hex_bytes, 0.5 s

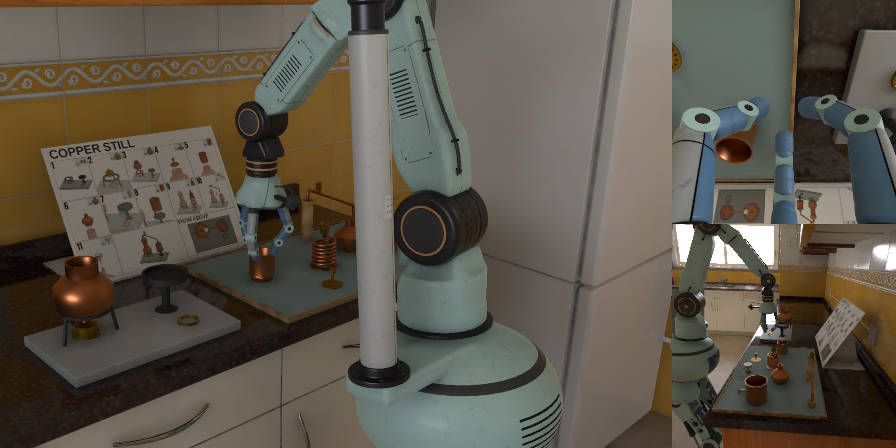R -129 514 1397, -1 100 -1, -97 -1 -25, 30, tips 0 -23 147, 20 12 147, -20 12 146. Base. Camera 630, 1 31 95, 100 -3 0

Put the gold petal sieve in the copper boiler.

620271963800800800C99800800800800800800800800800800800800
